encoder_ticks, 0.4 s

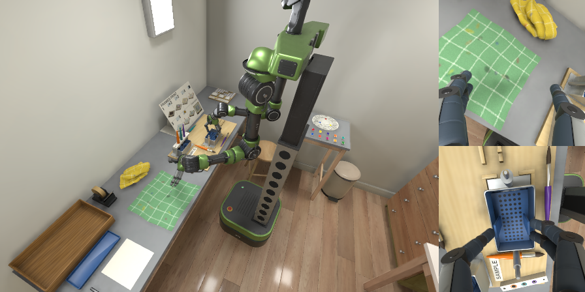R joints -33 -6 105 -19 -64 -149, 438 -28 893, 0 0 -100, -100 -9 0, 56, tips 0 -37 145, 12 37 147, -12 36 147. L joints 56 -10 112 55 -94 66, 400 461 950, 47 16 -87, 54 -83 13, 126, tips 0 75 145, 12 -74 147, -12 -74 147. Torso joints 734. Base. Camera -166 1011 1906, 33 -64 -69, -87 -50 4
1673,1980,3245,1827,1318,350,56,0,-37,145,12,37,147,-12,36,147,2687,1935,3322,2671,979,2797,126,0,75,145,12,-74,147,-12,-74,147,734,0,0,2048

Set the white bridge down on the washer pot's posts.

1584,2030,3266,1747,1179,632,62,0,-40,145,12,39,147,-12,39,147,2687,1935,3322,2671,979,2797,126,0,75,145,12,-74,147,-12,-74,147,735,0,0,2048
